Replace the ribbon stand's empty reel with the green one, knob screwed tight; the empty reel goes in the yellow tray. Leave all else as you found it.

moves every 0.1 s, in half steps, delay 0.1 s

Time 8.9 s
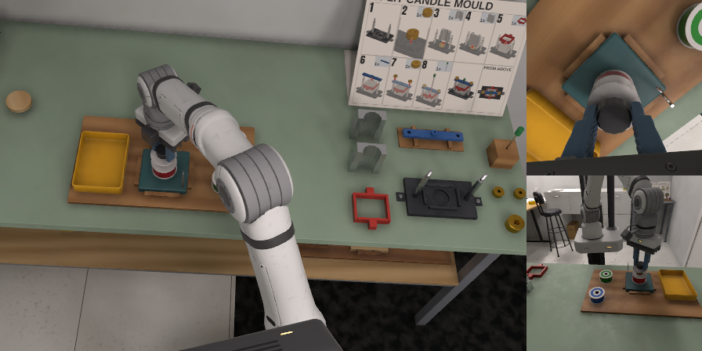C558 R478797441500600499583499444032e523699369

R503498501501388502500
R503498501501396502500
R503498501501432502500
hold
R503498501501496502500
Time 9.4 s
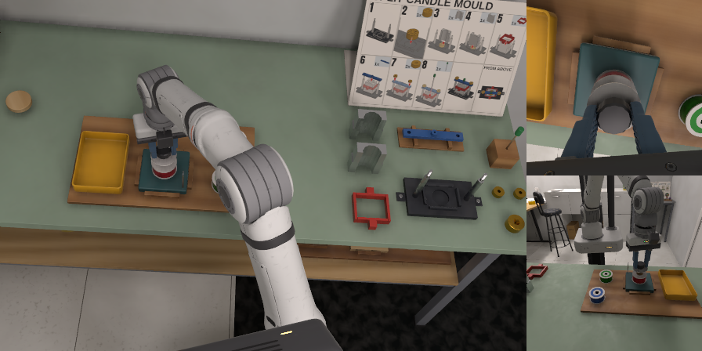C558 R478797441500600500596500529032e523699369

hold
R503498501501500502511
hold
hold
hold
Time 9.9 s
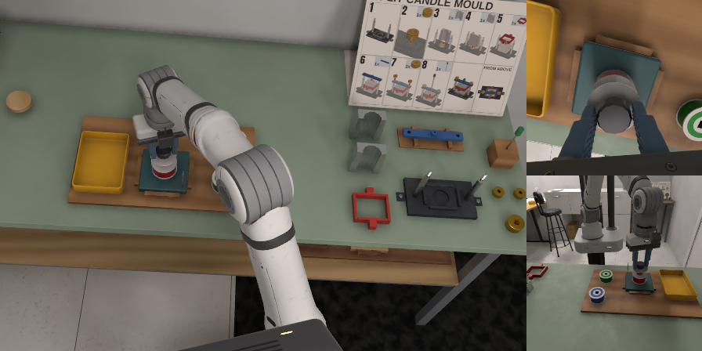C558 R478796441500600500595500530043e523698368

R501502502500510500500
R502504504500548500500
R501504502498588501500
R503504501498612501500
R502504504500616500500
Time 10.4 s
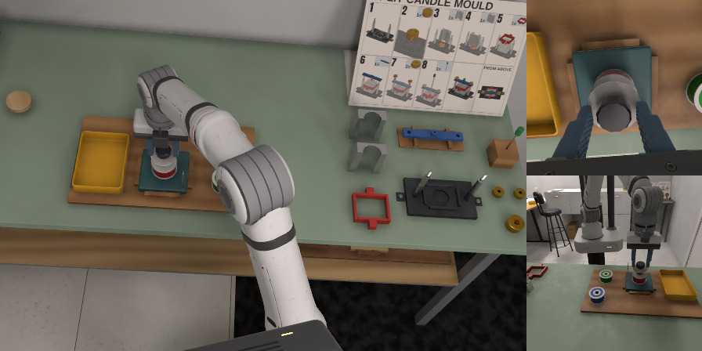C558 R478796441500600500599500489043e523699368

R502502504500618500500
R501502502501618502500
R503502501501618502500
R503502501500616500500
R503504501498616501500
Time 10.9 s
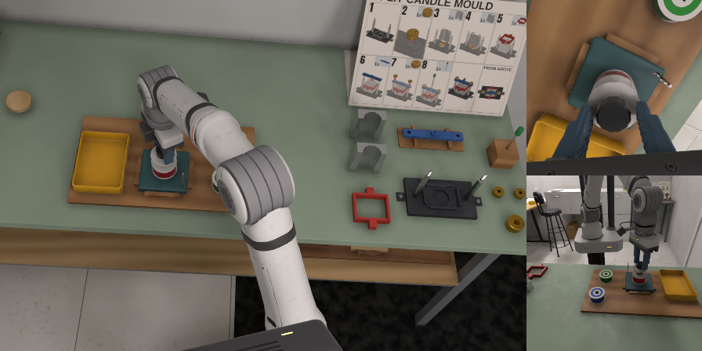C558 R478796441500600500530500405043e523698368

R501504502498616501500
R503504501498618501500
R501504502500618500500
R502504504500618500500
R502502504501616502500
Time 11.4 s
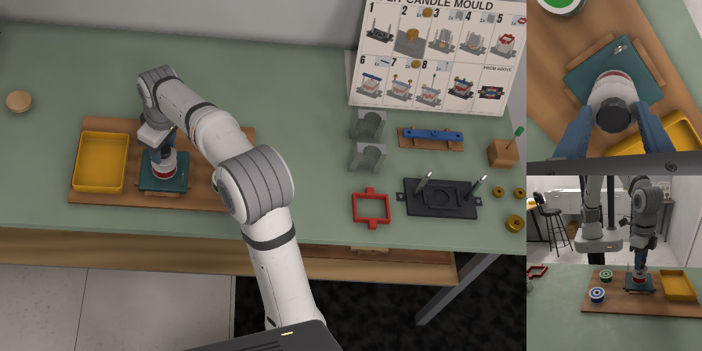C558 R478796441500600500441500420043e523699369

R503502503501616502500
R503502501499616503500
R503504501498618501500
R503504501498618501500
R501504502500616500500
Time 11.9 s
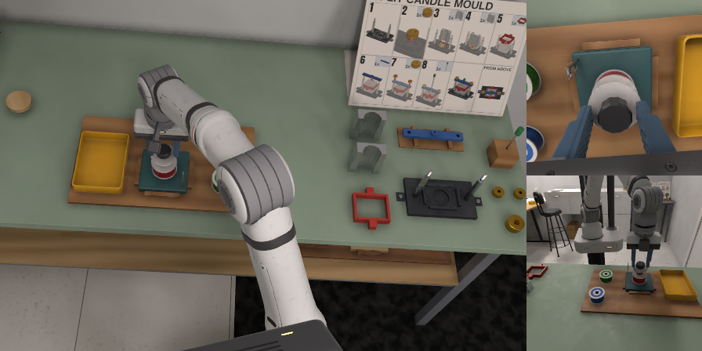C558 R478796441500600500401500511043e523699368

R501502502500616500500
R501502502500618500500
R503504501501618502500
R503504501501616502500
R503502503499616503500
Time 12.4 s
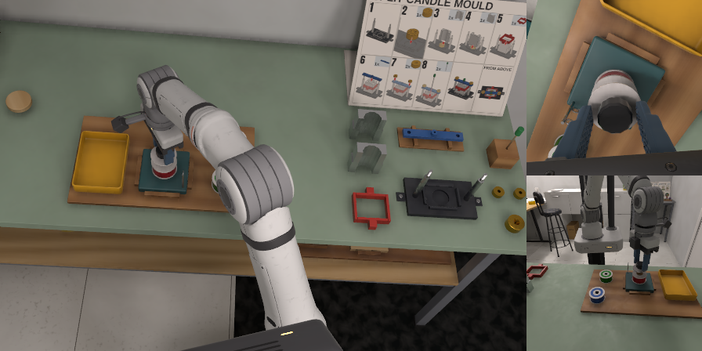C558 R478796441500600500460500592043e523699368

R502502504498618501500
R502504504500618500500
R501504502500616500500
R503502501500610500500
R503502501500572500500
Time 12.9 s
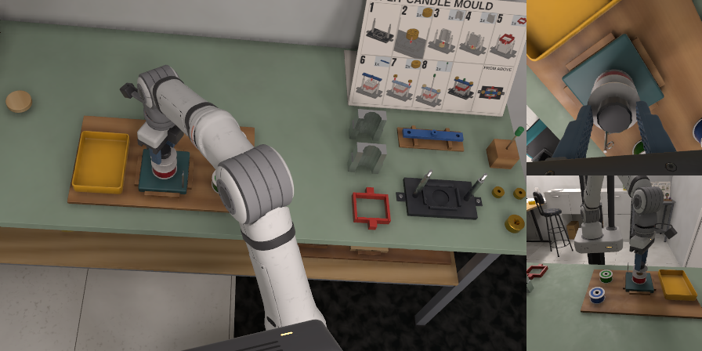C558 R478796441500600500558500581043e523699369

hold
hold
hold
R501504502500500500460
R501504502500500500460
R502504504500500500460
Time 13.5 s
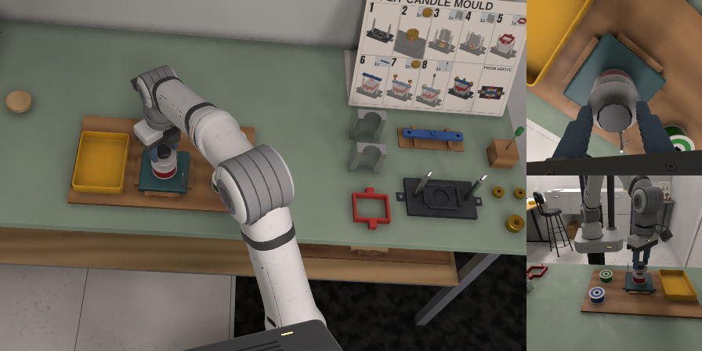C558 R478796441500600500575500567037e523699368

R503502503498500501463
hold
hold
R501502502501474502500
R501502502500430500500
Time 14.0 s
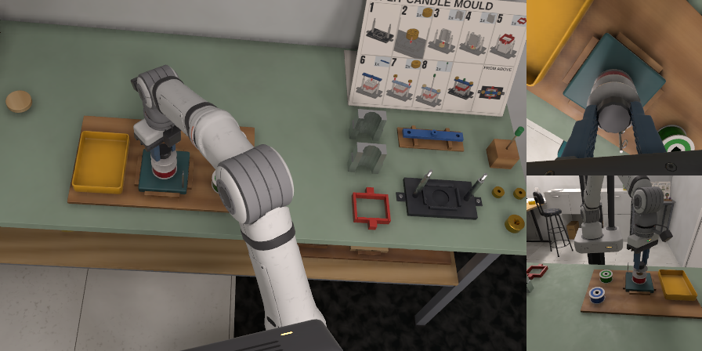C558 R478796441501600500574500567032e523699369

R501502502500398500500
R501502502500386500500
R501502502500382500500
R501502502500382500500
R501502502499382498500
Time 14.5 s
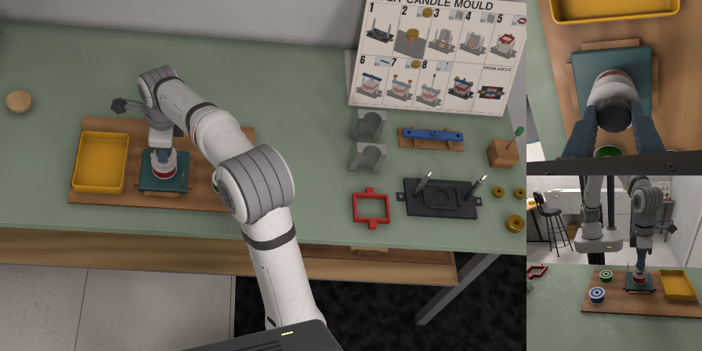C558 R478796441500600500490500600032e523699368

R503502501499382498500
R502502499500382500500
R502502499500384500500
R502502499499384498500
R502502499499382498500
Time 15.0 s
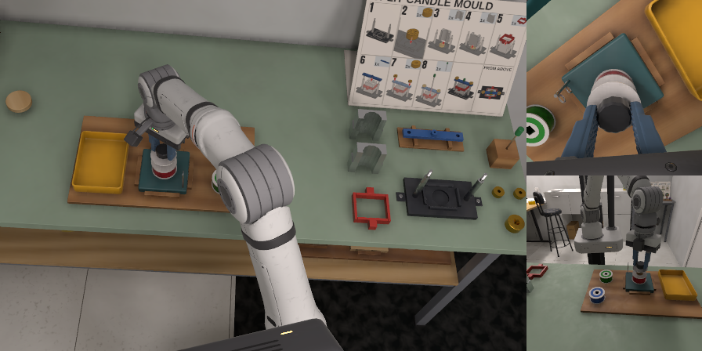C558 R478796441500600500405500532032e523699369

R502502499501382497500
R502502499501382497500
R502502499501382497500
R503502501499382498500
R504502500501384497500
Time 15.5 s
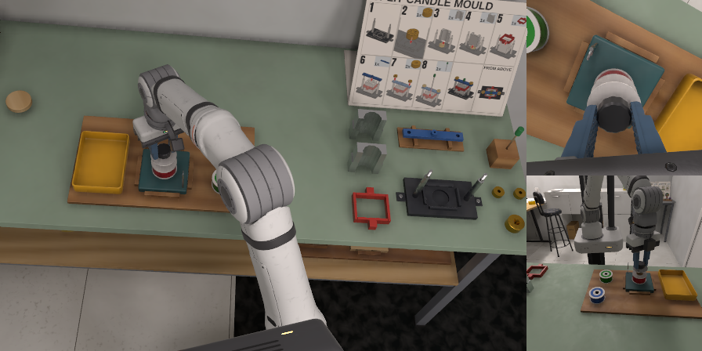C558 R477796441499600500425499434032e523699369

R504502500501384497500
R504502500501382497500
R504502500501382497500
R504502500502382499500
R503502501502382499500
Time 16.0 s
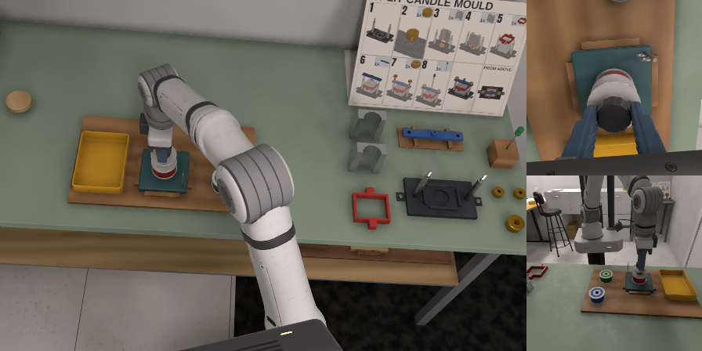C558 R477796441499600499520499402032e523699369

R503502501502384499500
R503500503502384499500
R503500503502382499500
R503498503503382501500
R503498503503382501500
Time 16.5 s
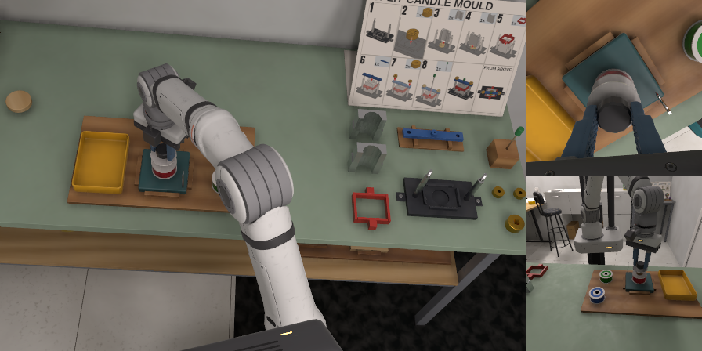C558 R477796441500600499591499458032e523699369

R503496503503384501500
R503496503503408501500
R503496501501452502500
hold
hold
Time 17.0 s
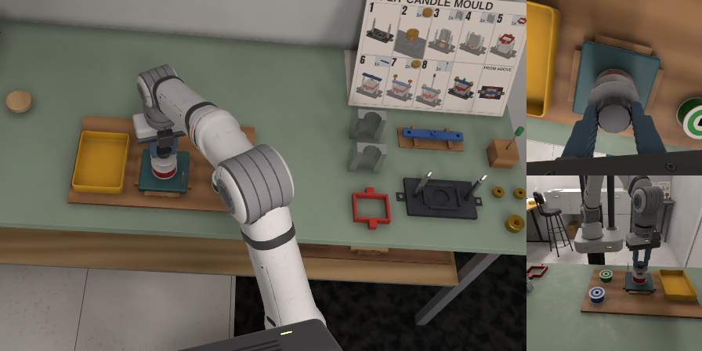C558 R478796441500600500595500530032e523699368

hold
R501496502500500500511
hold
hold
hold
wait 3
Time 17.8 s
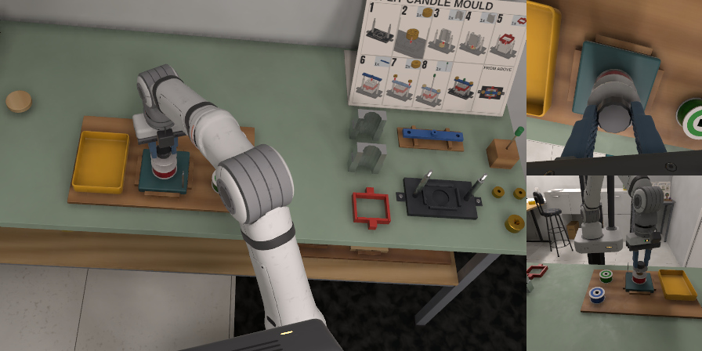C558 R477795441500600500595500530037e523699368

hold
R503506503500526500500
R503506501500570500500
R503504501501602502500
R503504501501614502500
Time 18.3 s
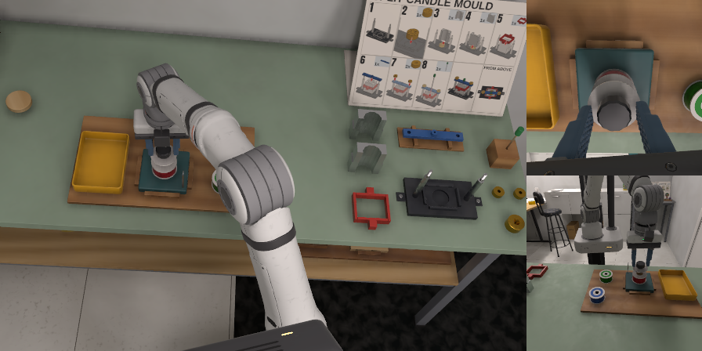C558 R478795441500600500600500499043e523698368

R503504503498618501500
R503504501498618501500
R501504502498618501500
R501502502500616500500
R503504503500616500500
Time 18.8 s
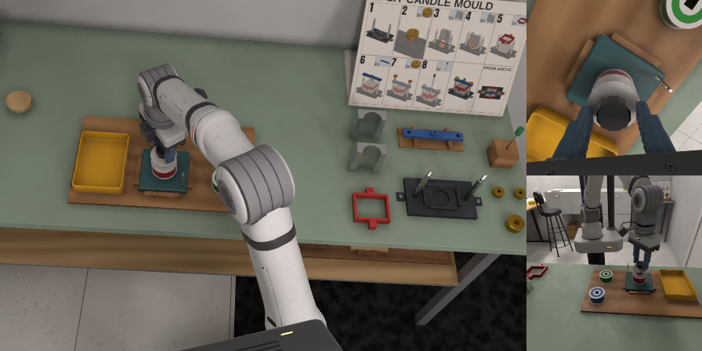C558 R478795441500600500540500408043e523698368

R503504503500616500500
R503504501500618500500
R501502502499618503500
R501504502499618503500
R503504501500616500500
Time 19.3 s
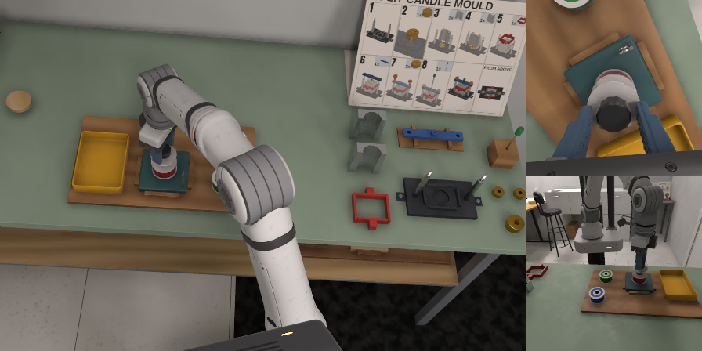C558 R478795441500600500440500420043e523698368

R503504501500616500500
R501502502498618501500
R502502504499618503500
R502504504500616500500
R503504501500616500500
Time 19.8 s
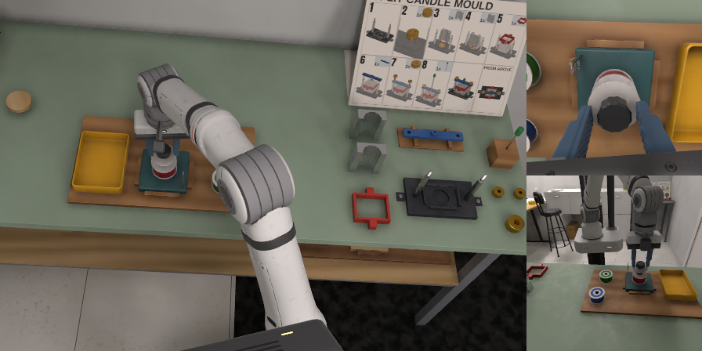C558 R478796441500600500400500501043e523699368

R503504501500618500500
R503502501501618502500
R501502502501616502500
R501504502499616503500
R501504502498618501500
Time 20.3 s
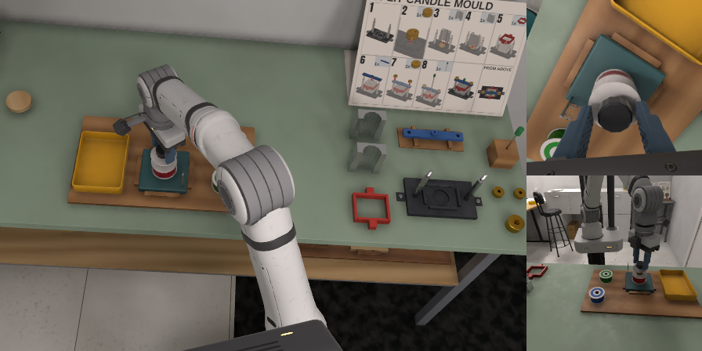C558 R478796441500600500450500587043e523698368

R503504503500618500500
R503502501500616500500
R503502501501616502500
R502504504501618502500
R502504504500592500500
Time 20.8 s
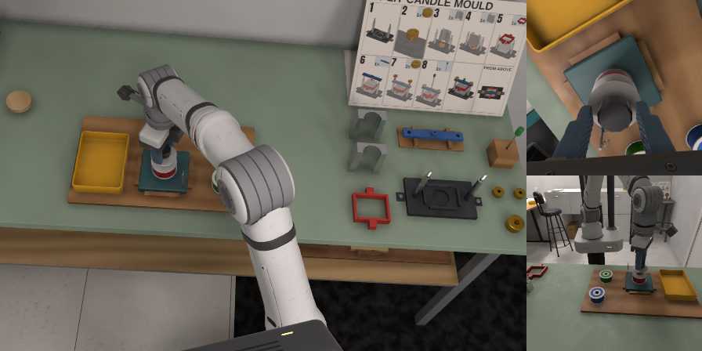C558 R478796441500600500559500581043e523698368

R501504502500548500500
hold
hold
hold
R503502503498500501460
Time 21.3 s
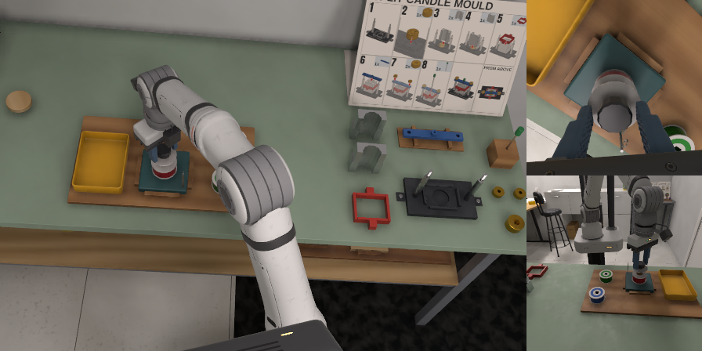C558 R478796441500600500575500566043e523698368

R503502501498500501460
R503504501500500500460
R501504502500500500465
hold
hold
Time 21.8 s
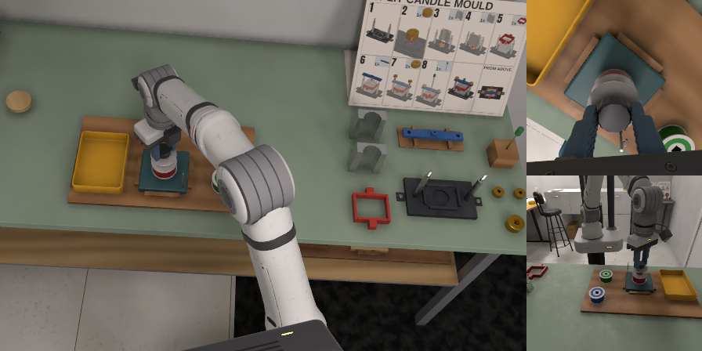C558 R478796441500600500575500566033e523698368

R501504502500474500500
R501504502500430500500
R501504502500396500500
R501504502500384500500
R501504502500382500500
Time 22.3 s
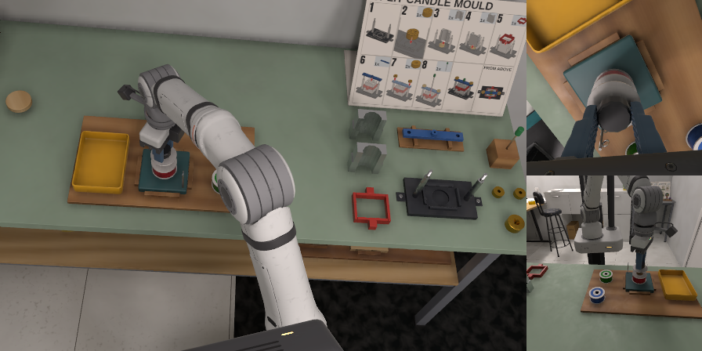C558 R478796441500600500522500598033e523699368

R501504502502382499500
R501504502502382499500
R501504502502384499500
R500504500500384500500
R500504500500382500500
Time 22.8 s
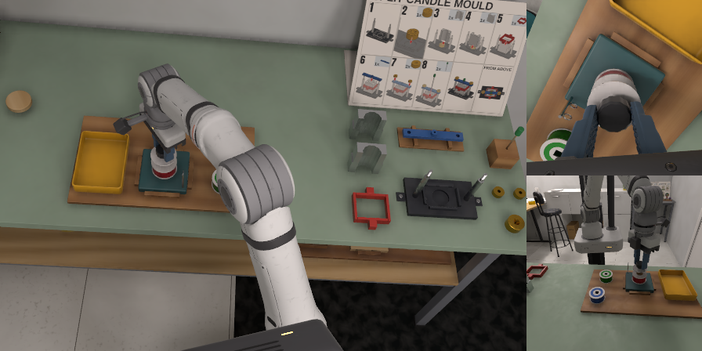C558 R478796441500600500434500575033e523699369

R502504499500382500500
R502504499500382500500
R502504499502384499500
R502504499502384499500
R502504499499382498500
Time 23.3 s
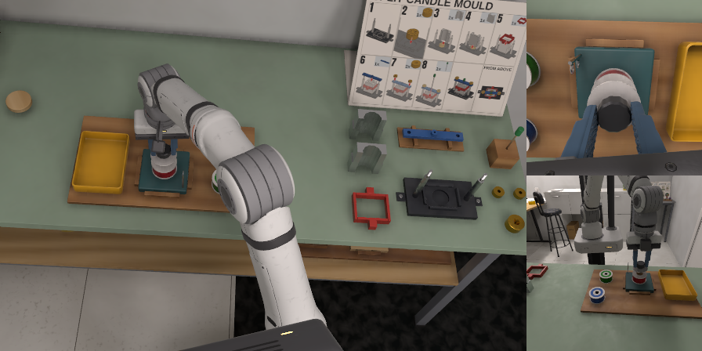C558 R477796441499600500404499470033e523698368

R502504499499382498500
R504504500499382498500
R504504500501382497500
R504504500501382497500
R504504500501384497500
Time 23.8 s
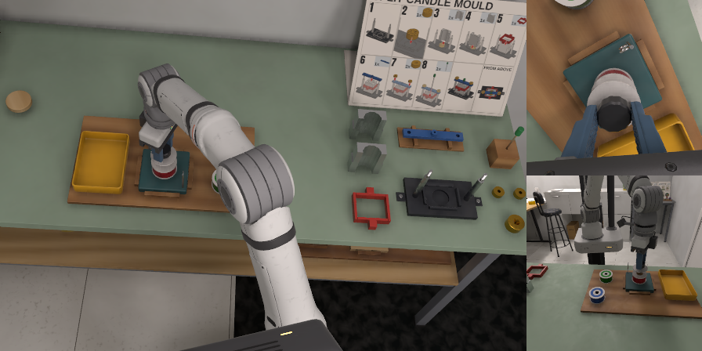C558 R477796441499600499478499402033e523699369

R504504500502384499500
R504504500502382499500
R505502502502382499500
R503502503502382499500
R503500503502384499500
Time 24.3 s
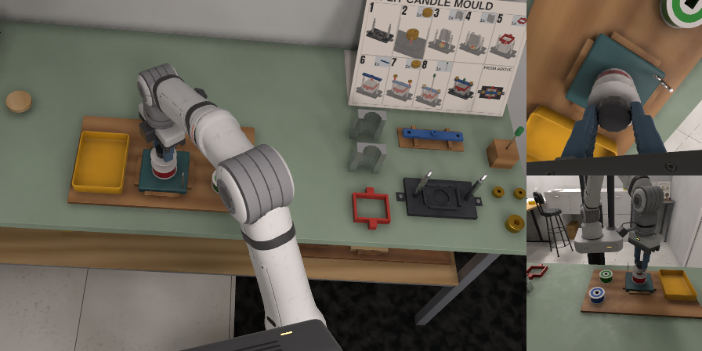C558 R477796441500600499566499425033e523699369

R503500503502384499500
R503500503503382501500
R503498503503382501500
R503498503500408500500
R502498504500452500500
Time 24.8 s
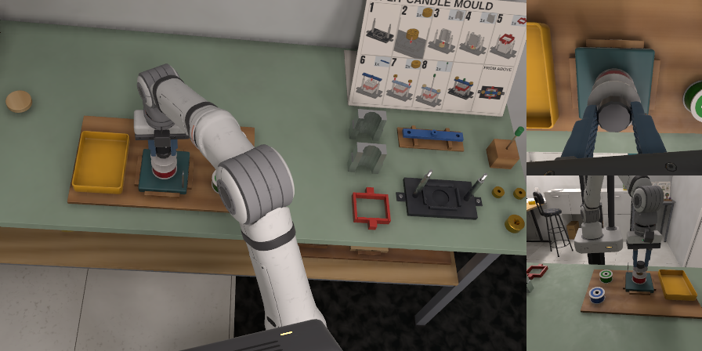C558 R478795441500600500598500518033e523698368

hold
hold
hold
R502498504501500502510
hold
hold
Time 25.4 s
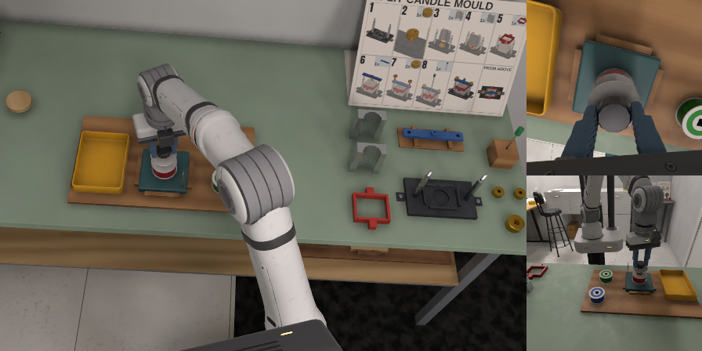C558 R478795441500600500595500530036e523699368

R503502501500502500500
R503504501500526500500
R503504501500570500500
R503504501500604500500
R501504502498616501500
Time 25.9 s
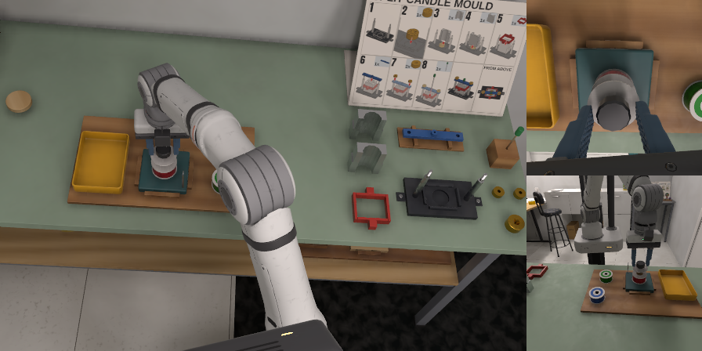C558 R478795441500600500599500488043e523698368

R501504502498616501500
R501504502500616500500
R503504501500618500500
R503504501501618502500
R503504503499618503500
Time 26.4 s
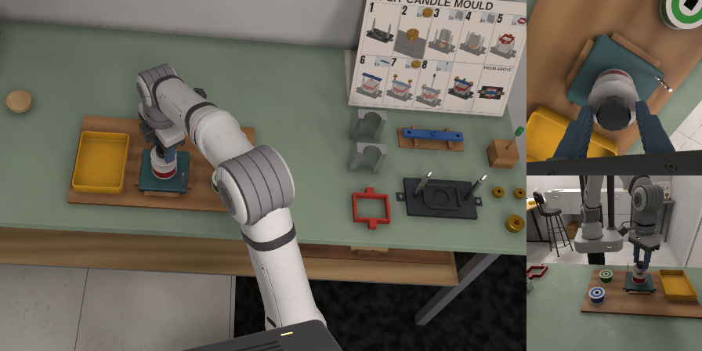C558 R478795441500600500549500413043e523698368

R501504502498616501500
R501504502498616501500
R501504502500616500500
R503502503500618500500
R503502501498618501500
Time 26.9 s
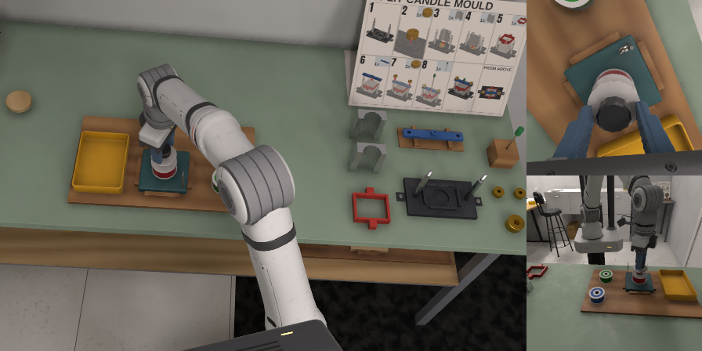C558 R478795441500600500441500419043e523698368

R503504501498618501500
R501504502500616500500
R502504504500616500500
R502502504501618502500
R503502503501618502500
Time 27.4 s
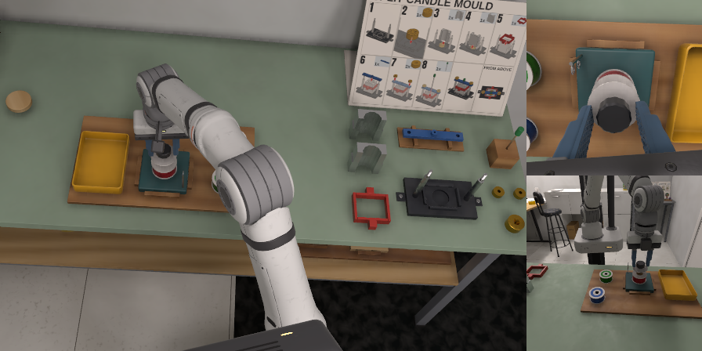C558 R478795441500600500400500500043e523699368

R503502501501616502500
R501504502498616501500
R501504502498618501500
R503504501500618500500
R503502501501616502500
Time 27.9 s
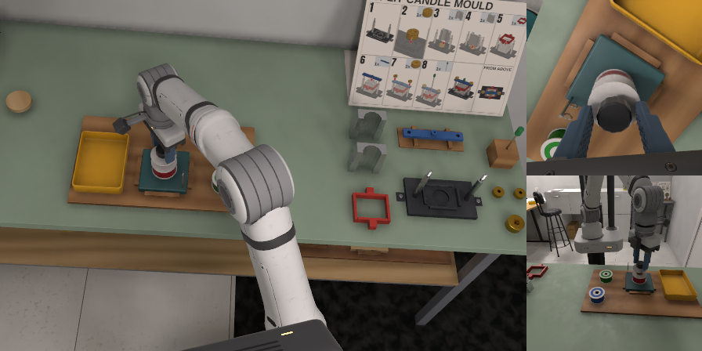C558 R478795441500600500460500592043e523699368

R501502502501616502500
R502504504500618500500
R501504502500618500500
R503504501501616502500
R503504501501592502500
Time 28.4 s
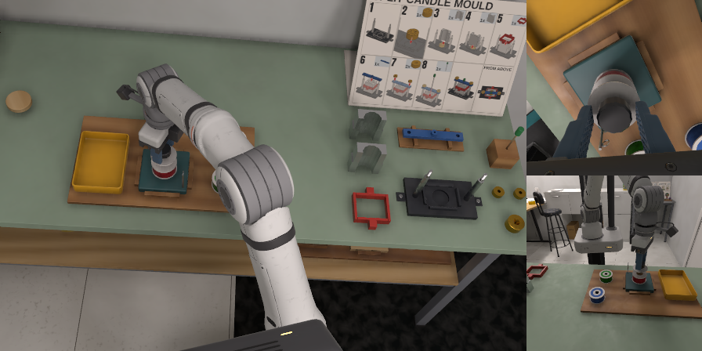C558 R478795441500600500559500581043e523698368

R503504501498548501500
hold
hold
R502502504500500500460
R502502504500500500460
R501502502500500500460
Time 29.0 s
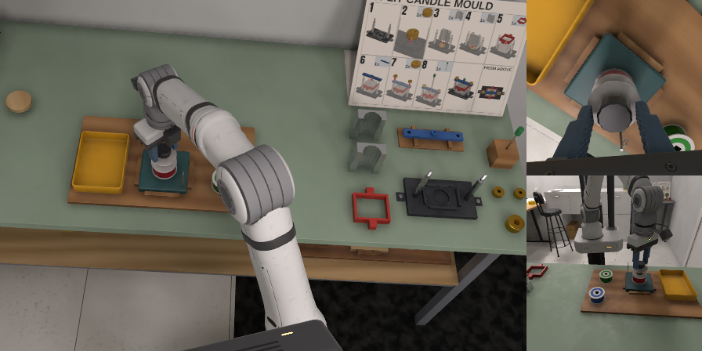C558 R478796441500600500575500566043e523699368

R503502501500500500460
hold
hold
R503502501500492500500
R503502501500452500500
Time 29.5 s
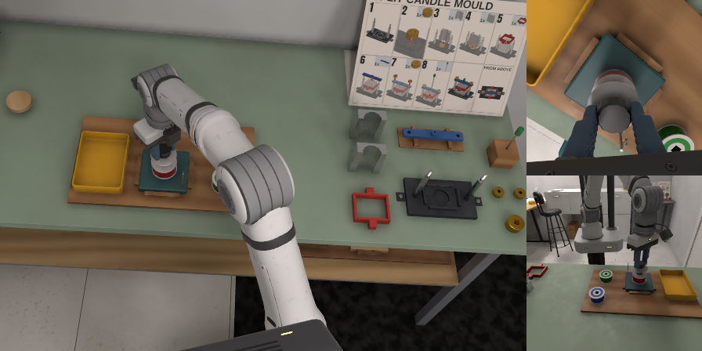C558 R478796441500600500575500567032e523699368

R503502501500410500500
R503502501500388500500
R503502501500384500500
R503502501500382500500
R503502501502382499500
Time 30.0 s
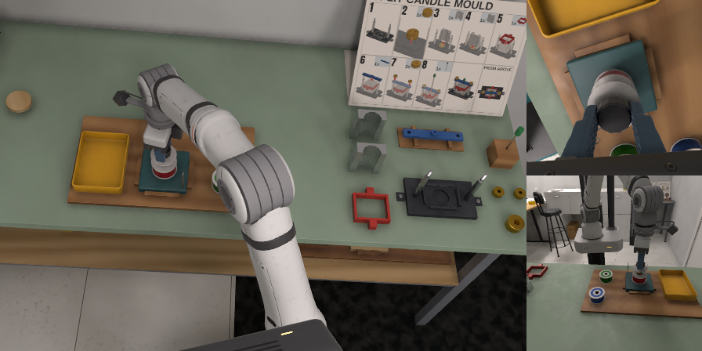C558 R478796441500600500511500599032e523698368

R503502501502384499500
R503502501502384499500
R503502501500382500500
R503502501500382500500
R503502501500382500500
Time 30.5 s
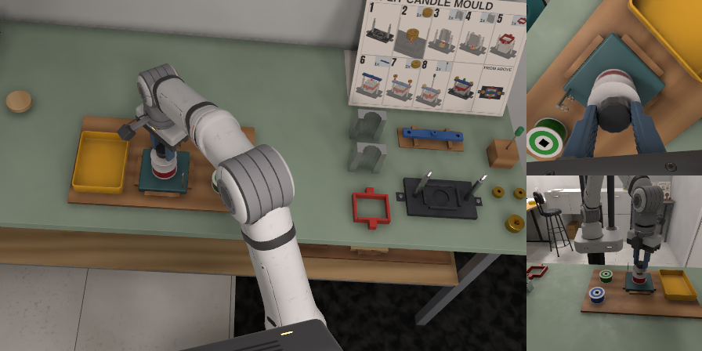C558 R478795441500600500420500559032e523699368

R503502501500382500500
R503502501500384500500
R503502501500384500500
R503502501502382499500
R503502501502382499500
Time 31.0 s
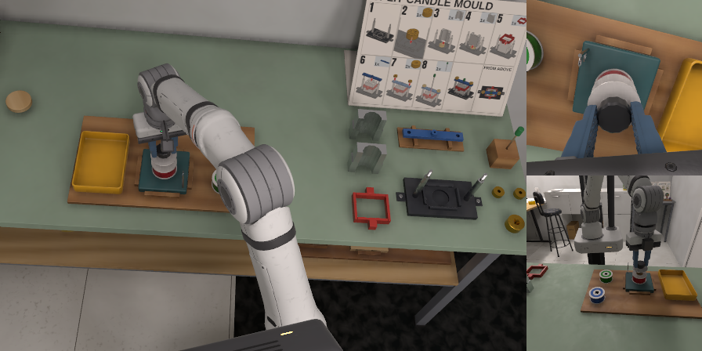C558 R478795441500600500408500461032e523698368

R503502501502382499500
R503502501501384497500
R503502501501384497500
R503502501502382499500
R503502501502382499500
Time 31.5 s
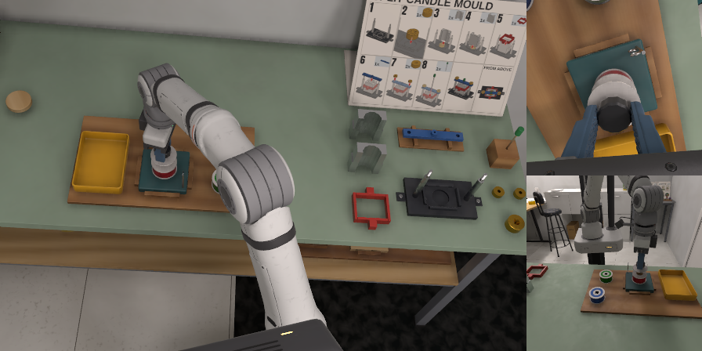C558 R478795441500600499488499401032e523699368

R503502501502382499500
R503502501502382499500
R503500501502382499500
R503500501500384500500
R503498501500384500500
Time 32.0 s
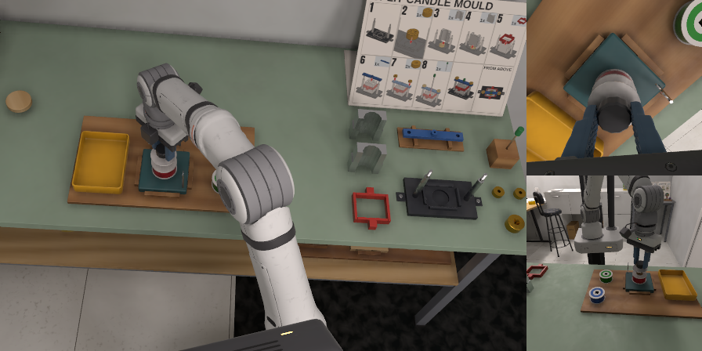C558 R478795441500600500580500440032e523698368

R503498501500382500500
R503496501500390500500
R503496501500430500500
R503496501500472500500
hold
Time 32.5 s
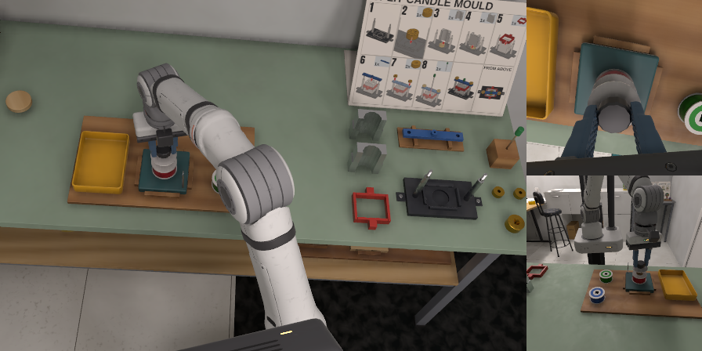C558 R478795441500600500596500527032e523698368

hold
R503496501500500500511
hold
hold
hold
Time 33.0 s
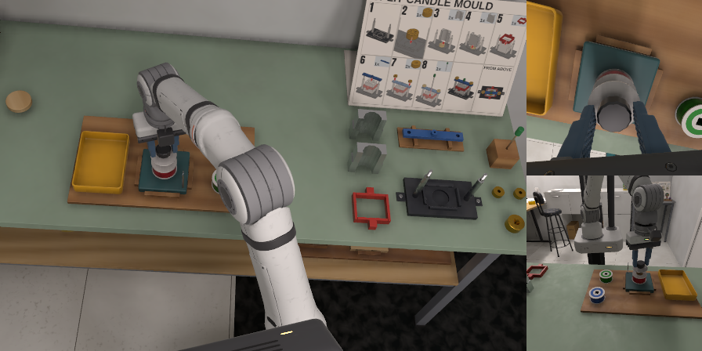C558 R478794441500600500595500530042e523698368

R501506502500508500500
R501506502500542500500
R503504501500580500500
R503504503500602500500
R502504504499608503500
